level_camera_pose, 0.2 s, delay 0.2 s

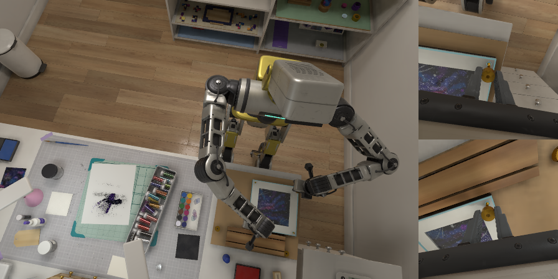R 205 1081 -45, 0 100 0, -96 0 27, 23. L 426 1079 101, 0 100 0, 97 0 -23, 23. Base. Camera 1145, 1 95 30, 100 -1 0
R551770239500600500404500527023 L606770275500600500597500477023 B500500500

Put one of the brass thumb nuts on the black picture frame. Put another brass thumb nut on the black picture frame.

R551772237500600500404500527000 L607772277500600500597500477000
